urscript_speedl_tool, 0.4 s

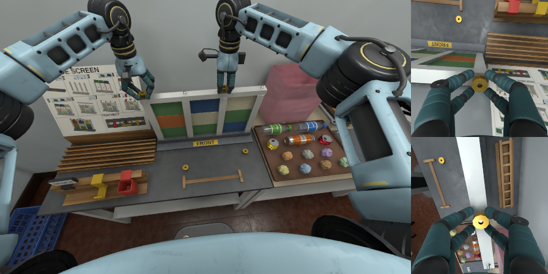R 70 337 464, 0 100 0, 2 0 100, 17, tips 18 -17 131, 19 17 131, -19 17 131, -19 -17 131. L -227 337 432, -1 100 0, -98 -1 -18, 17, tips 18 17 131, 19 -17 131, -19 -17 131, -19 17 131. Base. Head -6 55. Camera 659, 0 82 58, 100 0 0

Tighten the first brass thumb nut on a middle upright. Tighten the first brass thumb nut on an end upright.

speedl(in_tool([0.001, -0.001, -0.001, 0.00, 0.00, -0.86]), a=5) # right
rq_move(242) # right
set_thumb([0.000, 0.019, 0.000]) # right
set_index([0.000, -0.017, 0.000]) # right
set_middle([0.000, -0.013, 0.000]) # right
set_ring([0.000, 0.014, 0.000]) # right
speedl(in_tool([0.000, 0.000, 0.000, 0.00, -0.01, -0.87]), a=5) # left
rq_move(242) # left
set_thumb([0.000, -0.018, 0.000]) # left
set_index([0.000, 0.017, -0.001]) # left
set_middle([0.000, 0.014, 0.000]) # left
set_ring([0.000, -0.015, 0.000]) # left
set_base([0.000, 0.000, 0.000])
set_head([0.00, 0.00])
